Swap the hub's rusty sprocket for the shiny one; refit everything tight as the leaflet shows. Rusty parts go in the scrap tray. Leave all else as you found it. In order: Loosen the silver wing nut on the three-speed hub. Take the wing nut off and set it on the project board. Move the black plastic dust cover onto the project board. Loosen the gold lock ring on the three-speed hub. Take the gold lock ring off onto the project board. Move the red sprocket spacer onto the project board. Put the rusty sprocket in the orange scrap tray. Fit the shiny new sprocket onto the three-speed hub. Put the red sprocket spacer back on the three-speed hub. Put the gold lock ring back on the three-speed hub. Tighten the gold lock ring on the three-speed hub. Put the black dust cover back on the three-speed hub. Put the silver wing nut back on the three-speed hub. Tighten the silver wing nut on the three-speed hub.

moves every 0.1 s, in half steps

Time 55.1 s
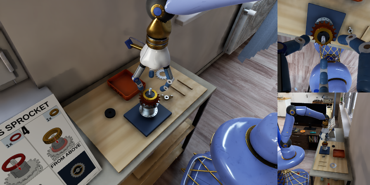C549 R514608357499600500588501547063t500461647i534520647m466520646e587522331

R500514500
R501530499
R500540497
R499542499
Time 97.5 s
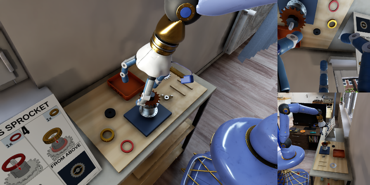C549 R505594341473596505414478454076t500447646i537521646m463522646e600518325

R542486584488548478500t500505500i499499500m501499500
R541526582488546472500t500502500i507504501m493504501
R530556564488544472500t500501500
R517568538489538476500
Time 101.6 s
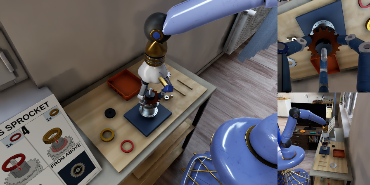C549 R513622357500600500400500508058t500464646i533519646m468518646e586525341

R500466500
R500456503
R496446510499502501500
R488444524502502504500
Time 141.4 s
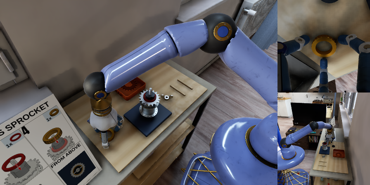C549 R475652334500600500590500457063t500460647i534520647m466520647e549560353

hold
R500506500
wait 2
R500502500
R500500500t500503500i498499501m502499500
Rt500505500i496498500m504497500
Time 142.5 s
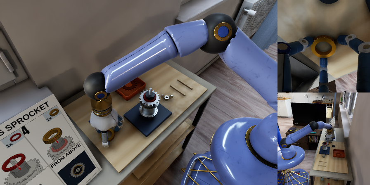C549 R475652334500600501590500457052t500469647i533519647m472516647e549560353

Rt500505500i495497500m504498500
Rt500499500m501500500
Rt500499500
Ri495497500
hold
hold
Ri494497499
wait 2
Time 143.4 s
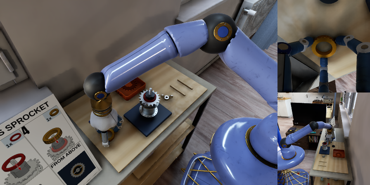C549 R475652334500600501590500457050t500468647i530517647m472517647e549560353

Ri495497500
hold
Ri495497500
Ri494497500
Ri494496499
Ri493496499
hold
Rt500502500i497498499m501499500
Rt500507498i491495497m508495498
Rt500512496i485491494m514492495
Rt500514495i481489492m517490493
hold
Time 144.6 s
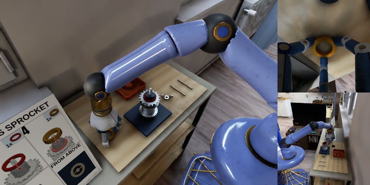C549 R475652334500600501590500457044t500471646i526515646m474516646e549560353

hold
R499494499
R499488499
R500482500
R501478501
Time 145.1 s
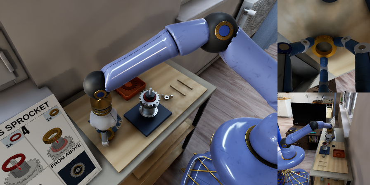C549 R475650334499600500590501457044t500471646i526515646m474515646e549559353

R501468501500500508500
R504458501502500518500
R509442503504498528500e556438511
R514428505504498534500
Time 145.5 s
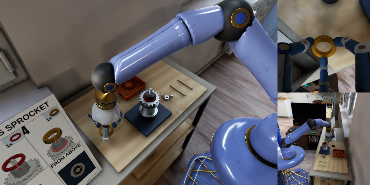C549 R475641334487599502590513457044t500471646i526515646m474515646e557550354

R524412512504498534500
R534404516504500528500
R545406526503500517500
R553414534503498506500
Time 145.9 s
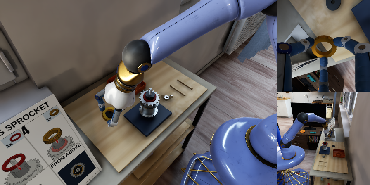C549 R482621338466594505585533459044t500471646i526515646m474515646e577533352

R563424541504498496500
R571436545502500489500
R578452549499500477500
R581466554496498469500
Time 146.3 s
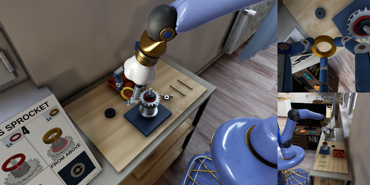C549 R497607347473596507587528460044t500471646i526515646m474515646e593525349

R575486552495498465500
R566504543492498465500
R543518530492498473500
R525524518494500480500
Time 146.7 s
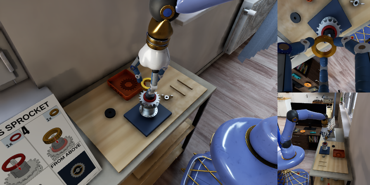C549 R512607356494600502591506460044t500471646i526515646m474515646e595526353

R510516507
R503506503498500496500
hold
hold
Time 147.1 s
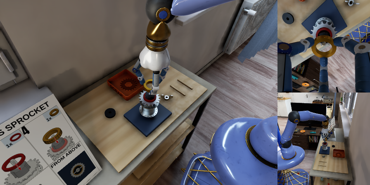C549 R513610357499600500592501460044t500471646i526515646m474515646e593528356

R500514500500500497500
R500532500
R499538501
R499532501
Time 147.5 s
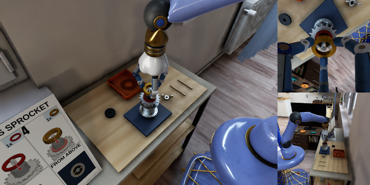C549 R513615357501600500592500460044t500471646i526515646m474515646e591530358

R500524500
R500514500
R500506500
hold
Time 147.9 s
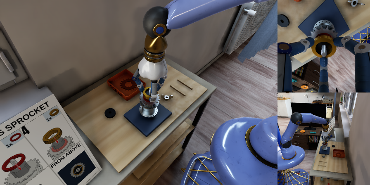C549 R513619357500600500592500460044t500471646i526515646m474515646e590530359

hold
hold
R501500501i483490493m517491493
R501504501
R500508500
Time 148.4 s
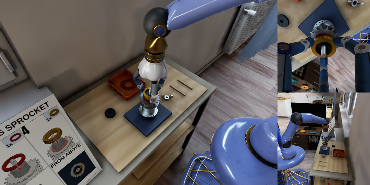C549 R513620357500600500592500460044t500471646i526515646m474515646e590531359

R500510500
R500508500
hold
hold
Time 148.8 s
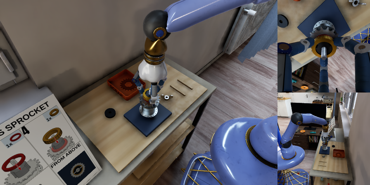C549 R513621357500600500592500460044t500471646i526515646m474516646e590531359

R501500501500516500500t500512496i485491494m516492494
R501500501500536500500t500511496i486492495m515492494
R501500501500566500500t500510496m514492494
R501500501499594499500t500510497m513493495
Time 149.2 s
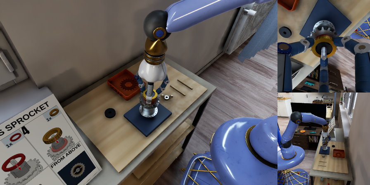C549 R513621357500600500571500429044t500471646i526515646m474516646e589529356

R501502501499608499500i487493496
R501502501501610499500i486492495m515492494
R501500501501610499500
R500500500499610499500
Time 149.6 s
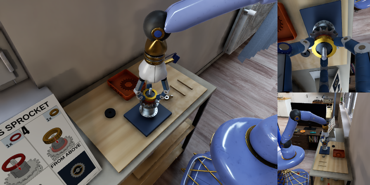C549 R514621357500600500495500400044t500471646i526515647m474516646e588527349

R500502500499610499500
R500502500500610500500i486492495m513492495
R500502500500610500500
R499502501500608500500
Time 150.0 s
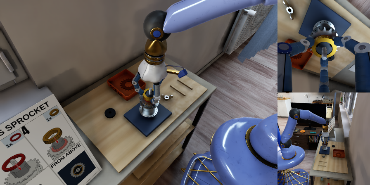C549 R514621357501600500423501436044t500471646i527515647m474516646e587526344

R499502501500608500500
R499502501500610500500i485494495
R499502501499610501500e497500492
R499502501499608501500
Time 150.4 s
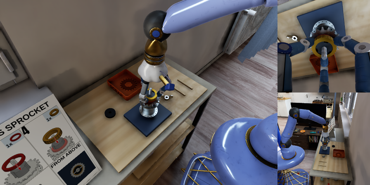C549 R514621357500600500401500514044t500471646i527515647m475516646e586525341

R499502501500610500500m511492495
R499502501500610500500
R499502501500610500500
R499502501500610500500
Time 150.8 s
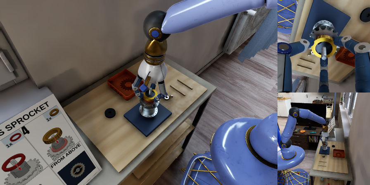C549 R514621357501600500444500583044t500470647i527515647m474515646e585525338

R499502501500608500500
R500502503500608500500
R500502503500610500500
R500502503500610500500
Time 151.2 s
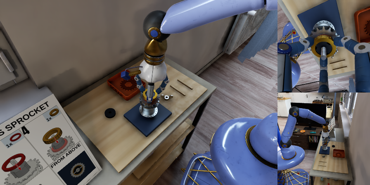C549 R514621357501600500523500597044t500470647i526515647m474515646e584524335

R500502503500610500500t500511496i485494495m513493495
R500502503500610500500
R500502503500610500500
R500502503500600500500t500509497i489495496m511495496
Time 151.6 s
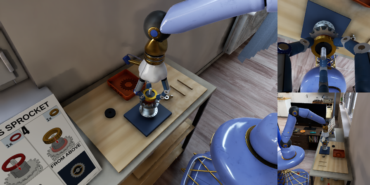C549 R514621357500600500587500549044t500470646i525515646m473515646e583524332

R499502501501560499500t500503499i496498499m504498499
R499502501501516499500t500499500i501500500m500501500
R500502500500484500500t500498500i502500500m500501500
R500502500500460500500t500498500i502501500m499501500
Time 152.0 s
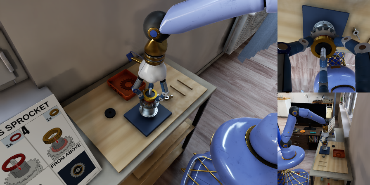C549 R514621357500600500591500542048t500468646i527516647m471516646e582524332

R500502500500430500500t500498500i502501500m499501500
R501500501500406500500t500496500i505503500m497502500
R500498500500394500500t500496500m497503500e506500520
R500498500500392500500i503501500m498502500
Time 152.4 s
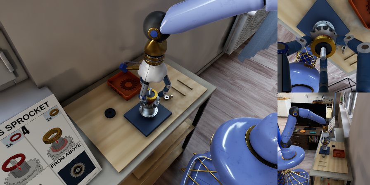C549 R514621357501600500541500591057t500463647i531518647m468518646e583524334

R499500501500392500500t500499500
R500500500500392500500
R500498500500392500500
R501498499500392500500
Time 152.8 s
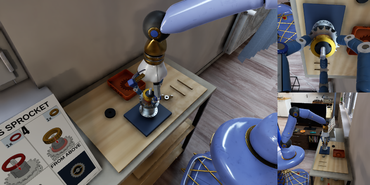C549 R513621357501600500461500592058t500463647i532518647m468519646e584525337

R500500500500392500500
R500500500500392500500
R500500500500392500500
R501500501500392500500
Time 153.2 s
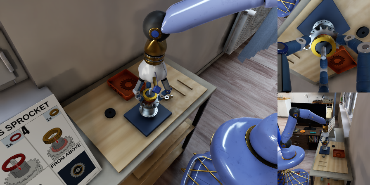C549 R513621357501600501406501534058t500463647i532518647m468519646e585525339

R500498500500394500500
R500498500500394500500
R500500500500392500500
R500500500499392501500
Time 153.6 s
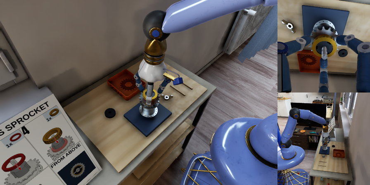C549 R513621357501600500411501455058t500463647i532518647m468519646e586525342

R500498500500392500500e509504522
R500498500501392501500
R500500500501392501500
R501500499500392500500
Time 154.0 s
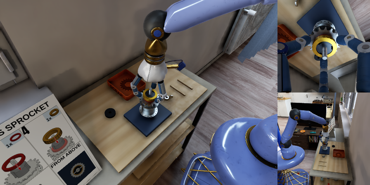C549 R514621357500600500472500404058t500463647i532518647m468519646e587526347

R500500500500394500500
R500498500500394500500
R501498501500392500500
R501500501500392500500
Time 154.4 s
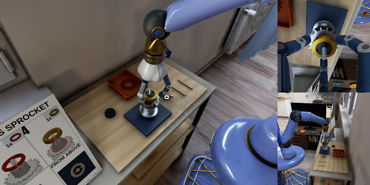C549 R514621357501600500551500414058t500463647i532518647m468519646e588528352

R500500500501392501500e508514535
R500500500501400501500
R500498500500438500500
hold
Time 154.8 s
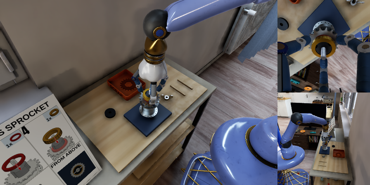C549 R513621357501600501590500456058t500463647i532518647m468519646e590531358

hold
hold
R501502499t500505500i495498500m504498500
R500502497499504501500
R500502497500506500500t500505500i495497500
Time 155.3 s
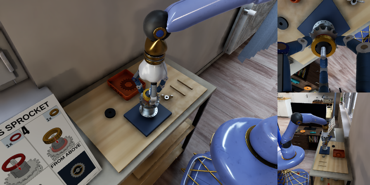C549 R513621357500600500589500455051t500467647i529517647m471517646e590531358

R500500500500506500500t500505500i496498500m503498501
R500500500500508500500t500501500i500500499m503498501
R500500500500518500500t500502499i496498498m502499499
R501500499500550500500t500507498i490494497m508495497
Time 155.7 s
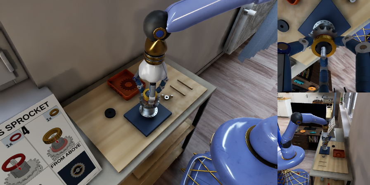C549 R513621357500600500585500448049t500468647i528516646m473516647e589530358

R500500500500584500500t500513496i484491494m514491494
R499500499500600500500t500514495i483491493m515490493
R500500500499602499500m514490494
R500498500499602499500
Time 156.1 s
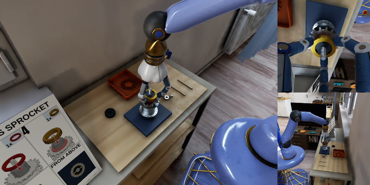C549 R514621357501600500532500405044t500469646i526514646m474516646e588528351

R500498500500602500500i484492494
R500500500500600500500
R500498500500600500500
R500498500499602499500
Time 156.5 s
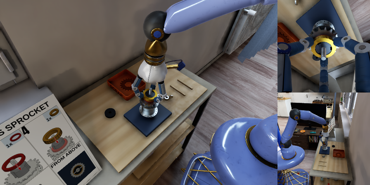C549 R514621357500600500457501410044t500470646i526515646m474516646e587526346

R500500500499602499500
R500500500500602500500
R500498500500602500500
R500500500500602500500
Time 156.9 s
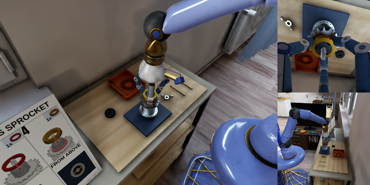C549 R513621357500600500406500466044t500470646i526515646m474516646e586525342

R500500500500602500500
R500500500500602500500
R500500500499600499500
R500500500499602499500
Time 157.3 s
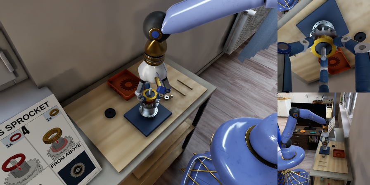C549 R513621357501600500409501541044t500470646i526515646m474516646e585525339

R500500500500602500500
R501500499500602500500
R501500499500602500500e500498494
R500500500500602500500
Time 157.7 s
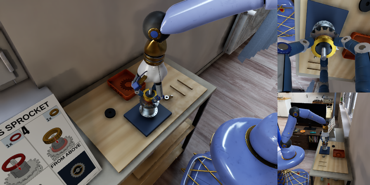C549 R513621357501600500463500593044t500470646i526515646m474516646e584524337

R500500500500602500500
R500500500500602500500
R500500500499602501500m514489494
R501500499499600501500
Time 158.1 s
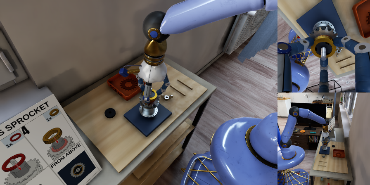C549 R513622357500600500539500592044t500470646i526515646m474516646e583524334

R501500499500600500500
R499500499500602500500
R499500499500596500500t500509497i488493496m510492496
R499500499500556500500t500503499i496498499m504497499
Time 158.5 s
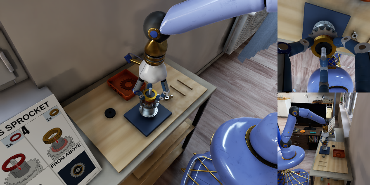C549 R514622357500600500591500541044t500470646i526515646m474516646e583524332

R499500499500514500500t500499500i501500500m499500500
R500500500500484500500t500499500i501500500m499500500
R500500500500460500500t500498500i501501500m498500500
R500500500500430500500t500498500i501500500m498501500
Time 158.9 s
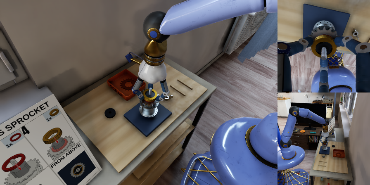C549 R514621357501600500588499547049t500468646i528517646m472516646e583524332

R500500500500406500500t500496500i503501500m497502500
R500500500500394500500t500498500
R500498500500392500500t500498500
R500498500500392500500
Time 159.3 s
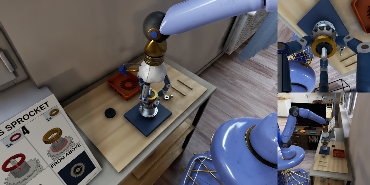C549 R513621357501600500532499595055t500465646i531517646m469518646e583524334

R500500500500392500500i501501500m499500500
R500500500500392500500t500499500
R501498501500392500500e508502518
R501498501500392500500
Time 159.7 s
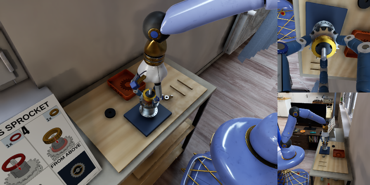C549 R513621357501600501452500588057t500463646i531518647m469518646e584524337

R500500500500392500500
R499500499500392500500
R500500500500392500500
R501500501500394500500
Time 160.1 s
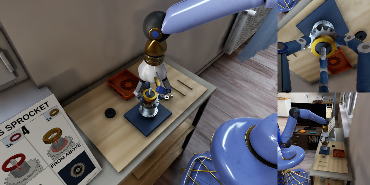C549 R513621357501600501403500525057t500463646i532518647m468518646e585525340

R500500500500394500500
R500498500500392500500
R500498500500392500500
R500500500500392500500
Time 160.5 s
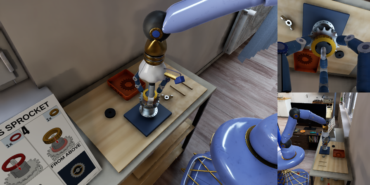C549 R514621357501600500416501446057t500463646i532518647m468518646e586525343

R500500500500392500500e508506524
R500500500500392500500
R500498500500392500500
R501500499501394501500
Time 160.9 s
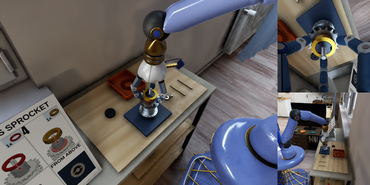C549 R513621357501600500482500402057t500463646i532518647m468518646e587527348

R501500499500394503500
R500498500500392500500
R499498501500392500500
R500500500500392500500
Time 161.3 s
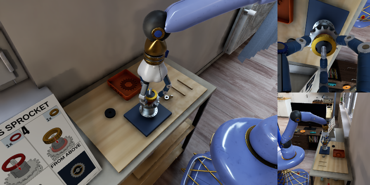C549 R513621357501600500559500419057t500463646i532518647m468518646e589529353

R503500500500400500500
R500500500500438500500
hold
hold
